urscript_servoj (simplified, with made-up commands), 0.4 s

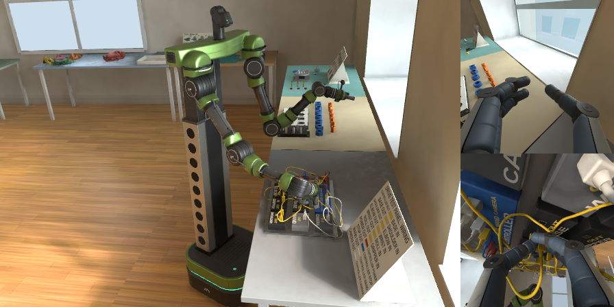R joints 6 36 51 60 -90 129, 618 -122 75, -41 46 -79, -58 -80 -16, 0, tips 0 -7 141, 12 -1 140, -12 17 147. L joints 38 8 127 -1 -64 99, 471 635 348, 15 93 -35, 98 -19 -10, 24, tips 0 21 145, 12 -20 146, -12 -20 147. Torso joints 671. Base. Camera 1446 -1618 1147, -59 69 -43, 78 63 -6
right: servoj([0.1020, 0.6215, 0.8841, 1.0439, -1.5631, 2.2510])
right: rq_move(255)
right: set_thumb([0.000, -0.007, 0.141])
right: set_index([0.012, -0.001, 0.140])
right: set_middle([-0.012, 0.017, 0.147])
left: servoj([0.6578, 0.1441, 2.2079, -0.0106, -1.1154, 1.7338])
left: rq_move(207)
left: set_thumb([0.000, 0.021, 0.145])
left: set_index([0.012, -0.020, 0.146])
left: set_middle([-0.012, -0.020, 0.147])
set_torso([0.671])
set_base([0.000, 0.000, 0.0000])

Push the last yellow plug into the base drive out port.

right: servoj([0.1036, 0.6838, 0.7573, 1.0215, -1.5517, 2.1978])
right: set_thumb([0.000, 0.012, 0.130])
right: set_index([0.012, -0.006, 0.138])
right: set_middle([-0.012, -0.008, 0.136])
left: set_index([0.012, -0.019, 0.146])
left: set_middle([-0.012, -0.021, 0.146])
